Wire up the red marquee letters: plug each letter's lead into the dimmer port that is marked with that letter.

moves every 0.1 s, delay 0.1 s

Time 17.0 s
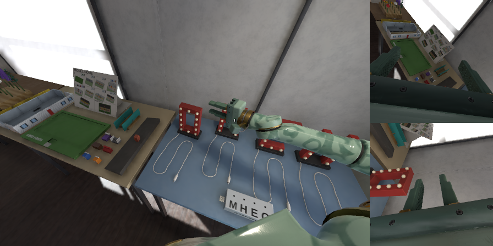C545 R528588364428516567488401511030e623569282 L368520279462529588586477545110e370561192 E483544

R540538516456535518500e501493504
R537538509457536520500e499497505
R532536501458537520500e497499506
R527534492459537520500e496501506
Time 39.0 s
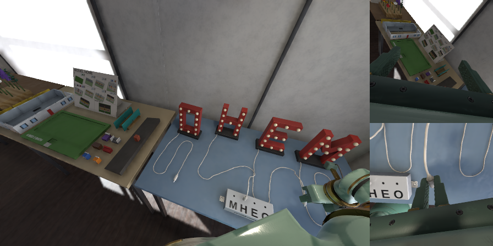C545 R612641293502598521600499492011e631518267 L368520279462529588586477545110e370562192 E483544

R488498498519494499500
R483498500518494500500
R480498500518493501500
R479498499518493501500
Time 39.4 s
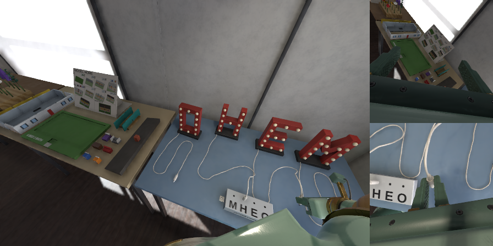C545 R607640292500588548600499502011e634525257 L368520279462529588586477545110e370562192 E483544

R478498499518493501500e502525513
R478499500518494502500e499531528
R478499500518494503500e496536534
R475499500517494503500
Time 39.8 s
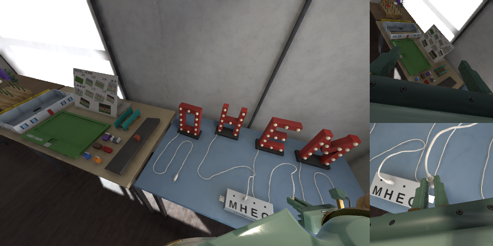C545 R598639292492572569599500512011e635536263 L368520279462529588586477545110e370562193 E483544

R466499502513495502500
R457501505509497501500e489542521
R459512505e487544513
R469525503e486543507
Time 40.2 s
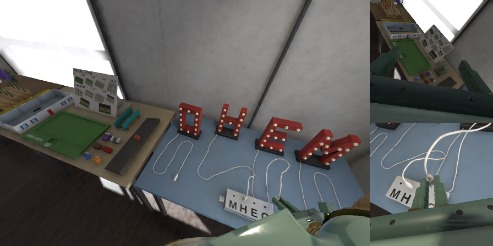C545 R582639293484556581598500519011e631554275 L368520279462529588586477545110e370562192 E483544

R483527502e488533504
R495523500e492521500
R500513500
hold
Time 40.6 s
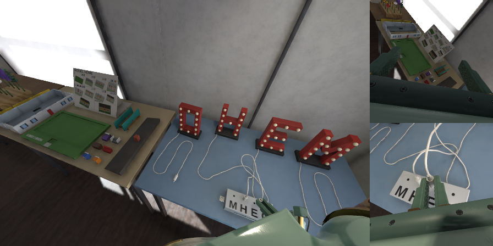C545 R574650294484555582598500519011e626569276 L368520279462529588586477545110e370562192 E483544

R500500500
hold
hold
hold
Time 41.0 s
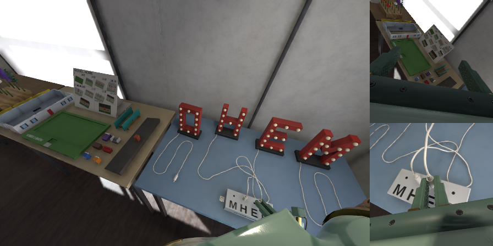C545 R574651294484556582598500519011e626569276 L368520279462529588586477545110e370562192 E483544

R501501500
R501503501
R500505502
R500505503
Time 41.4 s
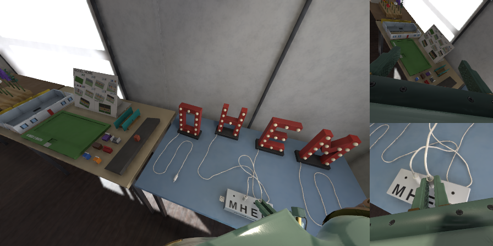C545 R574652294484555582598500519011e626570276 L368520279462529588586477545110e370562192 E483544

R500505503
R500505502
R501504502
R501505501
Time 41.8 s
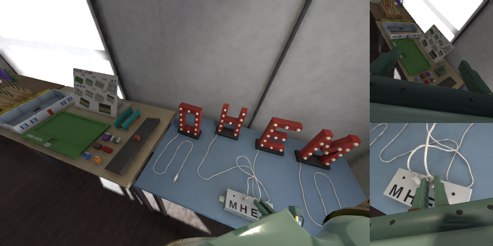C545 R574654295484555582598500519011e625571277 L368520279462529588586477545110e370562192 E483544

R500505500
R500505499
R500505500
R500505500
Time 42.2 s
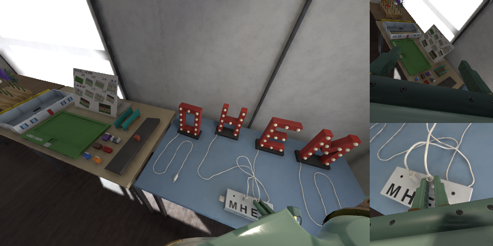C545 R574656295484555582598500519011e624572277 L368520279462529588586477545110e370562192 E483544

R500506499
R501507499
R501508499
R501510500
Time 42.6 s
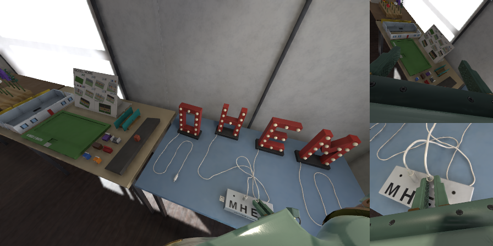C545 R574658296484554583598500519011e624574277 L368520279462529588586477545110e370562193 E483544

R501510500
hold
R501507500
hold
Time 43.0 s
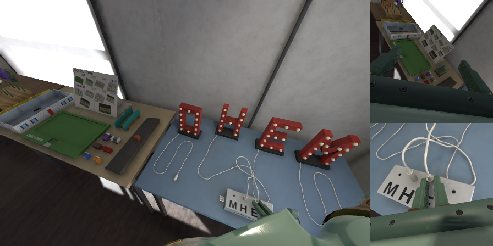C545 R574659296484553583598500519011e623575277 L368520279462529588586477545110e371562193 E483544

hold
R501503500
R501500500
R501499500
hold
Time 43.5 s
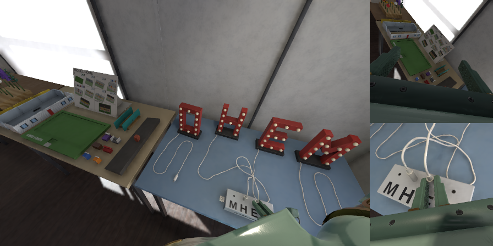C545 R574659295484555582598500519011e623574277 L368520279462529588586477545110e370562192 E483544

hold
R500499500500500499519
hold
hold
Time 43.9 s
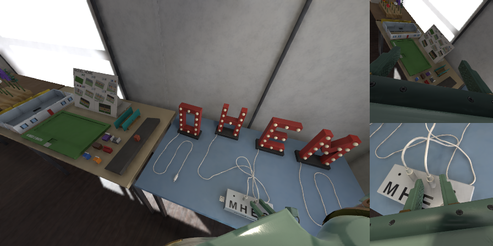C545 R574658295484556582598500519030e623574277 L368520279462529588586477545110e370562192 E483544

hold
R501498497
R502495492
R502487491
R501476496
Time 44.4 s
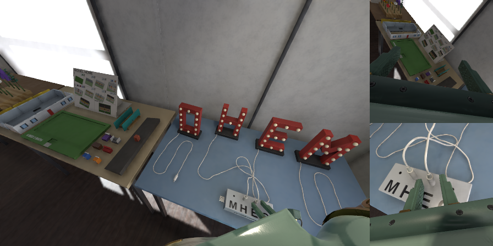C545 R575657293484556581598499519030e624573276 L368520279462529588586477545110e370562192 E483544

R493471503
R481472510498501500500
R472480515493503499500e498496510
R466491518487505498500e492505516
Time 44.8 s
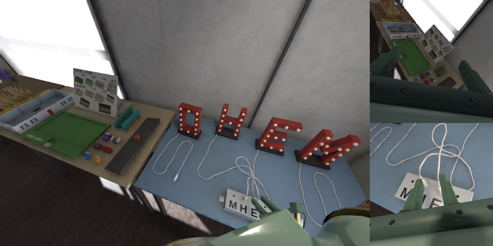C545 R570645295486558580598500518030e627567276 L368520279462529588586477545110e370562192 E483544

R462499520484506498500e486513520
R460501520483506498500
R458501520482506498500
R458501520482506499500
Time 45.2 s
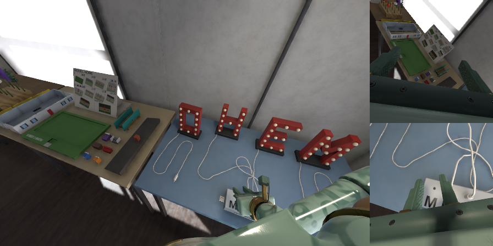C545 R553644304495576565600499509030e621572284 L368520279462529588586477545110e370562192 E483544

R458501520482506499500
R459501520481506499500e463513533
R459501519481506500500e461508533
R459501520482507500500e460505530
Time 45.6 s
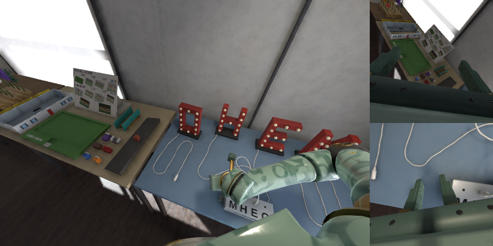C545 R534644314501591542600499500030e606580297 L368520279462529588586477545110e370562192 E483544

R459501520482507501500
R459500519482506502500
R459500520482506502500
R458500520482507502500
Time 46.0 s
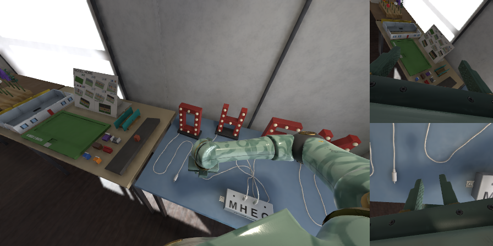C545 R516645322502599516599499490030e588582309 L368520279462529588586477545110e370562192 E483544

R459500519482507503500
R463500519483506504500
R469502516483506504500
R475505512483507504500
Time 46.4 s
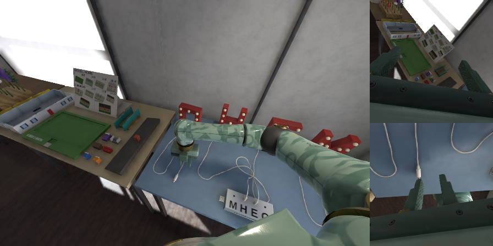C545 R498645331499599489598499480030e570582315 L368520279462529588586477545110e370562192 E483544

R482508508484507505500
R490512505484507505500
R496516502483507505500
R499518501484507506500
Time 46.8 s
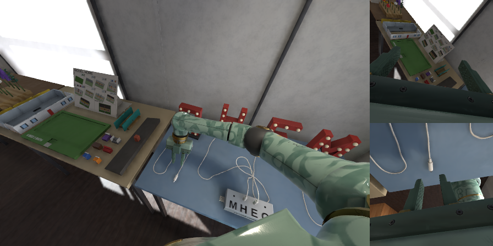C545 R491649334489593464595499470030e558583315 L368520279462529588586477545110e370562192 E483544

R500520500487505505500
R500522500492503503500
R500517500497502501500
R501508500
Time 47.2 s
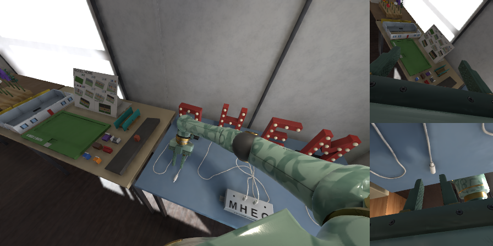C545 R490658334481584449593499464030e549586312 L368520279462529588586477545110e370562192 E483544

hold
R501500500500500500500
hold
hold
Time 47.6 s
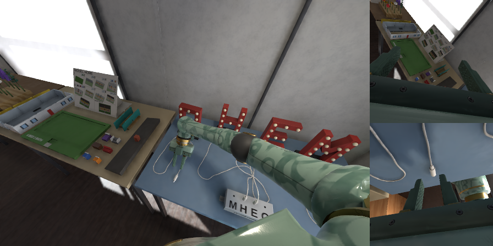C545 R491659334481584449593499464030e547587312 L368520279462529588586477545110e370562192 E483544

R499505493500502500500
R497511486500505500500
R496517483500505500500
R496521483500504500500
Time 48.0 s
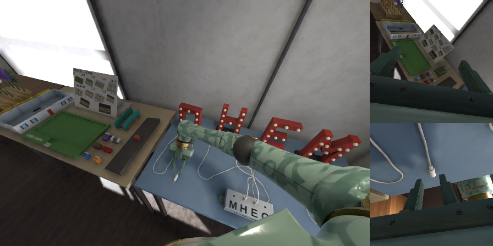C545 R490662330479584450591499460030e549589311 L368520279462529588586477545110e370562192 E483544

R495518487
R497514493
R499509497
R500506499
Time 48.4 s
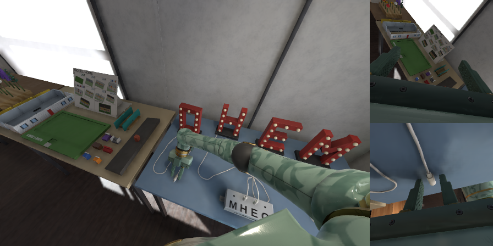C545 R488670325478584450591499458030e548592307 L368520279462529588586477545110e370562192 E483544

hold
R501501500
R501501500500501500500
hold
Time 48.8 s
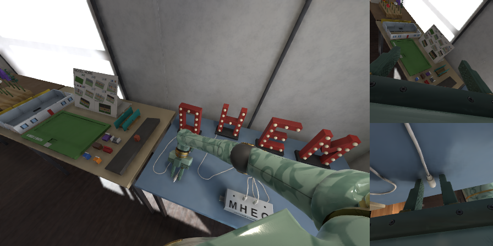C545 R488671325477584450591499457030e547593307 L368520279462529588586477545110e370562192 E483544

hold
R501501500500500500470
hold
hold
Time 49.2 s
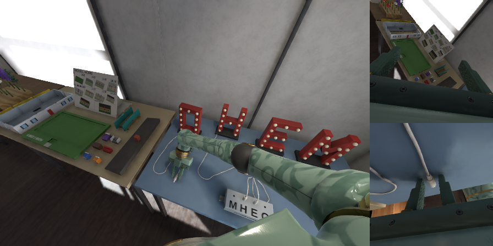C545 R488671325476584450590500457013e548593307 L368520279462529588586477545110e370562192 E483544

hold
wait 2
R500489500501500499500
R500477500503499499500
R499468500507495497500
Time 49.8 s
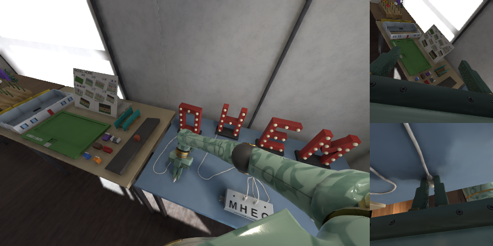C545 R488669325477584451590499457011e549593307 L368520279462529588586477545110e370562192 E483544

R499465500511492495500
R499466500514491494500
R499471499514490494500
R498475499515490495500
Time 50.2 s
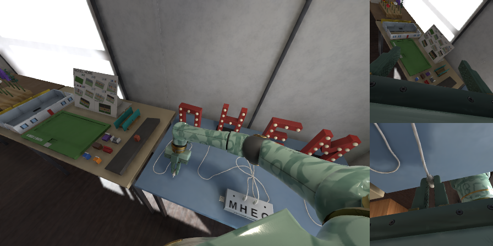C545 R488655326487592464594500466011e557588312 L368520279462529588586477545110e370562192 E483544

R498478500515491496500
R498481499515491496500
R498485499516490496500
R498489499516490497500
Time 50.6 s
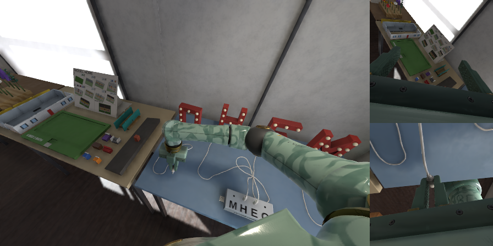C545 R487645325497599485598500480011e558582316 L368520279462529588586477545110e370562192 E483544

R498493498516491498500
R498496498516491498500
R499497498516491499500
R501497497516491500500
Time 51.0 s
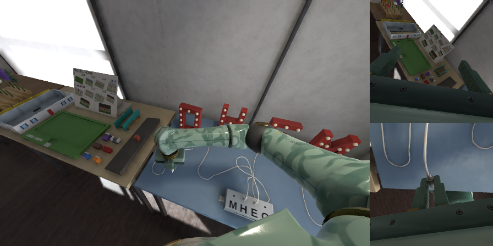C545 R486642325501600510600499494011e557580317 L368520279462529588586477545110e370562192 E483544

R504497495516490500500
R512498493516490500500
R521498491516491501500
R531498487516491502500
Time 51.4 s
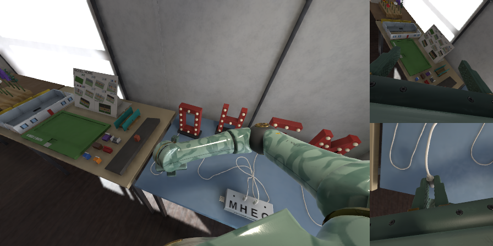C545 R488641323498594534600499508011e561582316 L368520279462529588586477545110e370562192 E483544

R538498485515491503500
R544498483515491503500
R547498482515492503500
R548499482515492503500e549496482
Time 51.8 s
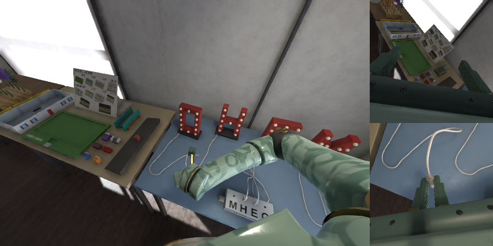C545 R504640317488583554597500522011e578583312 L368520279462529588586477545110e370562192 E483544

R548499483514492504500e549489482
R548499483514492505500
R548499483514492505500e551484469
R548499483513493505500e553481461
